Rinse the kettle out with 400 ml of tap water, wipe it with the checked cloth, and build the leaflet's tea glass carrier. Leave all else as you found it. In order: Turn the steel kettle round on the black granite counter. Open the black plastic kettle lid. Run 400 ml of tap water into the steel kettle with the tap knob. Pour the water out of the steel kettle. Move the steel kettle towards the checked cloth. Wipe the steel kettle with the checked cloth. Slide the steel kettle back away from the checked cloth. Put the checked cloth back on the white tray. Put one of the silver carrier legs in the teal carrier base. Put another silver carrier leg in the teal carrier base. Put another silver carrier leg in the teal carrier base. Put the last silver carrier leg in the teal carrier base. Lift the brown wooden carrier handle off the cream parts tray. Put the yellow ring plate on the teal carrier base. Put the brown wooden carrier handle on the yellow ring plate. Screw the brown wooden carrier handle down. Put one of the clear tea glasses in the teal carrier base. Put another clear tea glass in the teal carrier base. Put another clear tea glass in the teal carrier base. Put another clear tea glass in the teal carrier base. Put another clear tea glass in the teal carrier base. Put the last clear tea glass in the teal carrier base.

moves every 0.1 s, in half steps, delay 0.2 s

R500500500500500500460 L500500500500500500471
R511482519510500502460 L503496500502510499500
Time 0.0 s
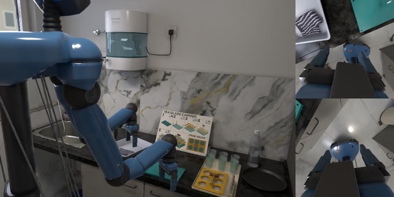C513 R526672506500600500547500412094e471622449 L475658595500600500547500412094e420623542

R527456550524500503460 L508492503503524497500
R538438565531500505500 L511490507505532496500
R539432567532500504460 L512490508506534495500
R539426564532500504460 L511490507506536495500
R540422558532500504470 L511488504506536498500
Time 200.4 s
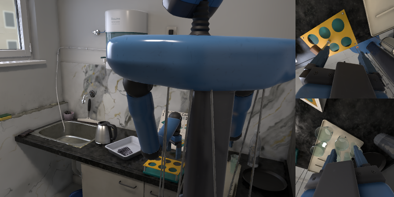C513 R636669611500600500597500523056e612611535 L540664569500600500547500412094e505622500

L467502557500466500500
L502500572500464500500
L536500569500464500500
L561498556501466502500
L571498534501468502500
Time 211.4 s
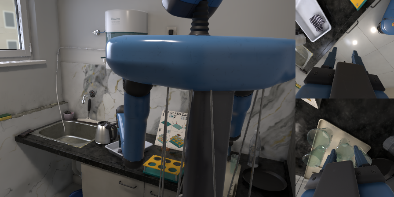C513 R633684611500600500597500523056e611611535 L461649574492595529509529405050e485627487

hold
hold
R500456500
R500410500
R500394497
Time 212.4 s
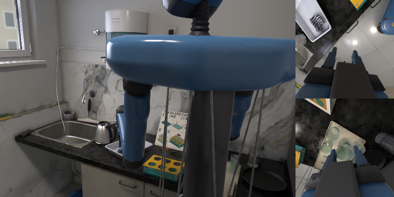C513 R626661613500600500597500523056e609611535 L461648573492595529509529405050e485626487

R400504497500516500500
R400504478500520500500
R402504468501522502500
R402504468501524502500
R402506468498526501500
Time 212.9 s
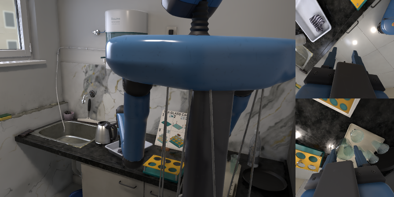C513 R599662614501600500600499509056e598612536 L461649574492595529509529405050e485627487

R400506470498526501500
R400508470500524500500
R399508468500524500500 L500500500
R400504467501526502500
R400504467501526502500
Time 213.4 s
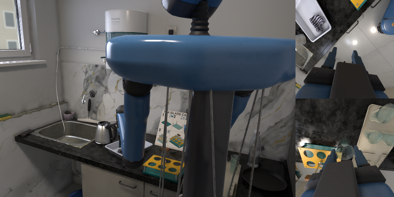C513 R571664606501600500599499485056e588616529 L461649574492595529509529405050e485626487

R402506468498524501500
R402508468498524501500
R406514470501524502500
R414518474501520502500
R449510483
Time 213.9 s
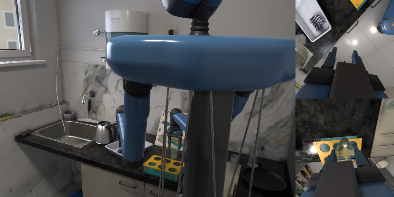C513 R540667596501600500591499459056e576616525 L461649574492595529509529405050e485626487

R485502495
R502498499498502501500
hold
R501498502500500500500
hold
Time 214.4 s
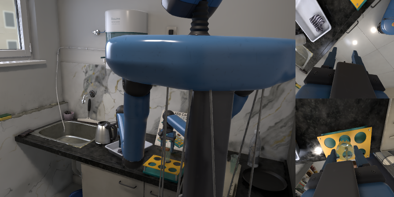C513 R534668594500600500589500454056e573616525 L461649574492595529509529405050e485626487

hold
hold
R501506502
R505516503
R505526503
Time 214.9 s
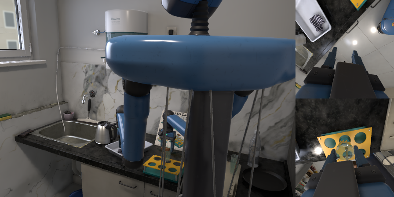C513 R534669594500600500589500455056e573615525 L461649574492595529509529405050e485626487

R501536502
R499540498
R499538498
R500532500
R500524500
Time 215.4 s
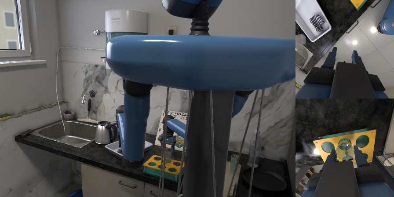C513 R534678595500600499589500455056e573615525 L461649574492595529509529405050e485626487

R502512499
hold
hold
hold
R500502500500500500511
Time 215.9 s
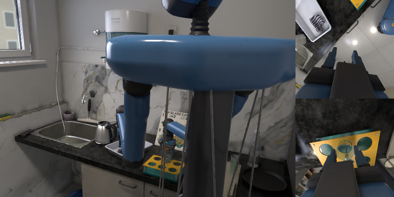C513 R534682595500600500589500455056e573615525 L461649574492595529509529405050e485626487

hold
hold
R500500500
hold
hold
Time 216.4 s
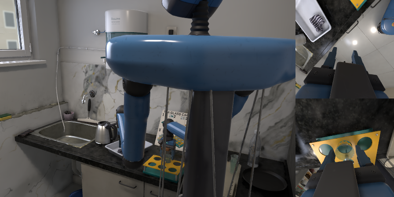C513 R534682595500600500589500455067e573615525 L461649574492595529509529405050e485627487

hold
R500456500
R507420502
R540442513503500497500
R575484523509500495503
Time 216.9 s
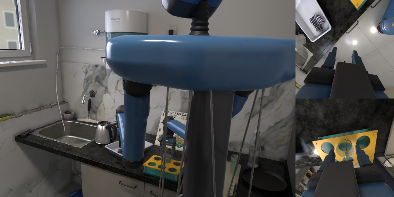C513 R534676595500600500589500455067e573615525 L461649574492595529509529405050e485627487

R591500530510500494500
R595502531509500495500
R593502531509500495500
R591504530510500494500
R590500531510500494500
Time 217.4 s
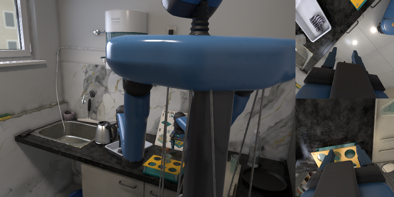C513 R559672603504600509589500455070e583619522 L461649574492595529509529405050e485626487

R591500530510500494500
R591502530510500494500
R591502530510500494500
R591502530510500494500
R591502530512500495500
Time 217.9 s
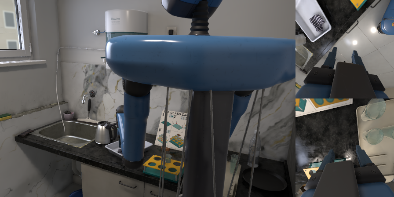C513 R581672610509598517589500455070e589620521 L461649574492595529509529405050e485626487

R590502528512500495500
R590500528510500494500
R590500531510500494500
R584500528509502495500
R551500517506502498500
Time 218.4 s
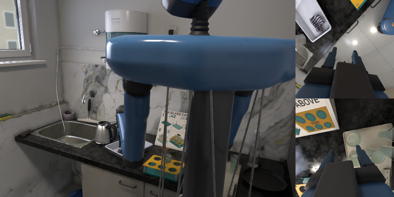C513 R607673618513595527589500455070e596620522 L461649574492595529509529405050e485626487

R517500504503500497500
R500498500
hold
hold
hold
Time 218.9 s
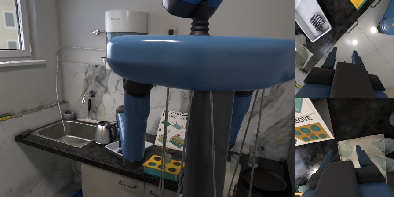C513 R616673621516594531589500455070e600619524 L461649574492595529509529405050e485626487

hold
R499518498
R497536497
R499546498
R500546500
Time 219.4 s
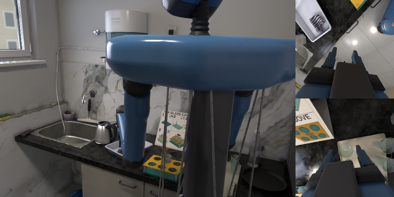C513 R616676621516594530589500455070e600619524 L461649574492595529509529405050e485626487

R500530500
hold
hold
R499498498500500500482
hold
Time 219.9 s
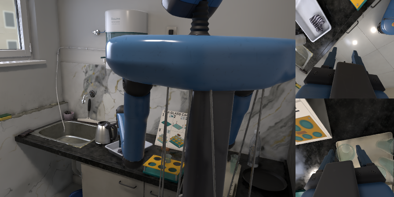C513 R616684621516594531589500455070e600619524 L461649574492595529509529405050e485626487

hold
R500500500
hold
hold
R500500500500500500493
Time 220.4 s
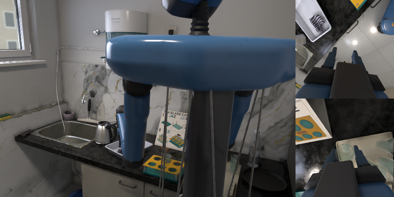C513 R616684621516594530589500455057e600619524 L461649574492595529509529405050e485626487

hold
hold
R500456500
R500410500
R500394500
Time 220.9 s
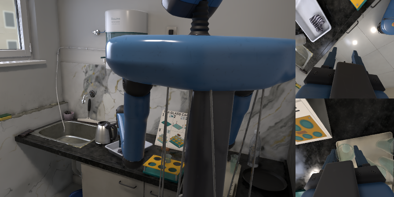C513 R616683621516594530589499455056e600619524 L461649574492595529509529405050e485626487

R496400495
R470426478
R442458457
R426480445
R418492438
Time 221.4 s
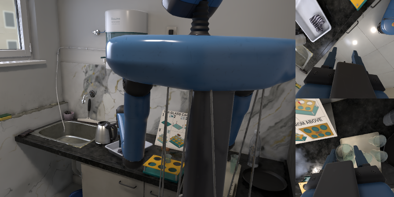C513 R611659618516594531589500455056e599620523 L461649574492595529509529405050e485626487

R416498435
R418500436
R418500436
R417500437
R417500437
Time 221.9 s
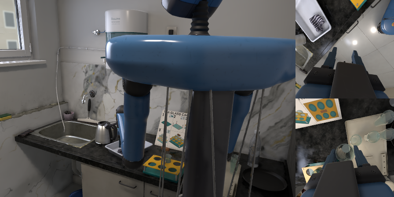C513 R587657599516594531589499455056e592626506 L461649574492595529509529405050e485626487

R417500437
R414498437
R417498437
R417500437
R417502437
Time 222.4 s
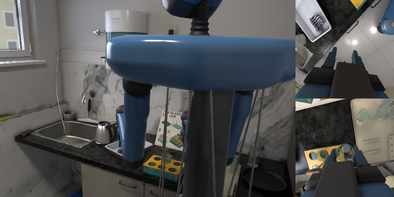C513 R566657584516594531589499455056e590627498 L461649574492595529509529405050e485626487

R421510441
R429520448
R437536467
R444546490
R443536517
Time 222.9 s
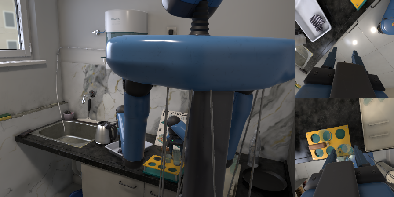C513 R544661568516594531589499455056e588627494 L461649574492595529509529405050e485626487

R441520535500500503500
R437510543
R441506542
R464500526
R490498506
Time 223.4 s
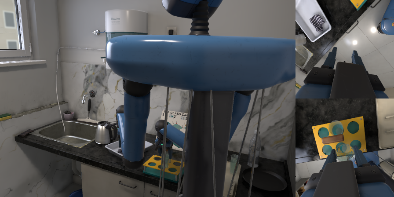C513 R527669576516594530589500455056e575624504 L461649574492595529509529405050e485626487

hold
hold
hold
hold
hold
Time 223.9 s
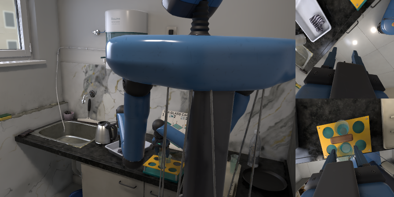C513 R526668577515594530589500455056e574623505 L461649573492595529509529405050e485626487

R500506500
R503514500
R504526499
R503536497
R500540500
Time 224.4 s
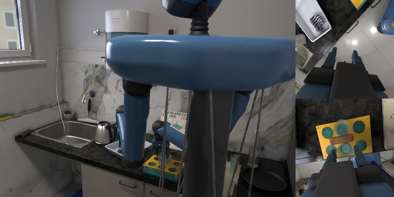C513 R526671577515594530589500455056e574623505 L461649574492595529509529405050e485626487

R500540500
R500532500
R500524500
R502512499
hold
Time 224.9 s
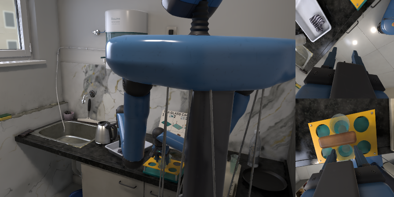C513 R526681577516594530589500455056e575623505 L461649574492595529509529405050e485626487

hold
hold
R499502498499500498511
hold
hold
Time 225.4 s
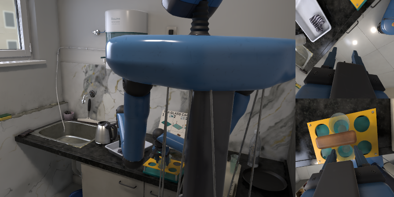C513 R526682577516594531589500455056e575623504 L461649574492595529509529405050e485626487

hold
hold
hold
hold
hold
